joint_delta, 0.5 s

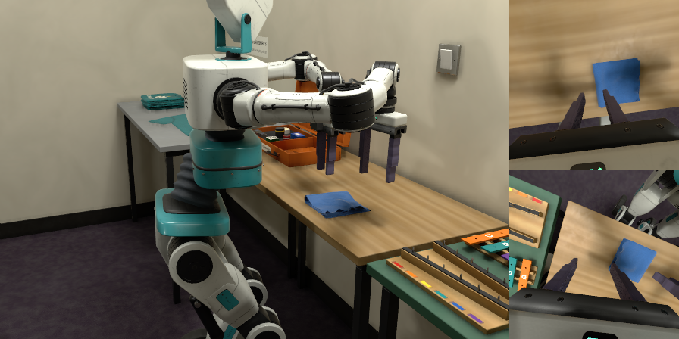R joints 101 57 -90 114 -80 95 33, 408 -243 149, 0 2 -100, -41 91 2, 80. L joints 95 10 -92 107 95 -89 108, 342 -19 98, -1 1 -100, 20 -98 -1, 44. Torso joints 297. Base. Camera -155 -1478 576, 18 94 -30, 98 -19 -1

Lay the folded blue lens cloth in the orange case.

R513502507475504527453500 L476465467468465535503500 B500500500
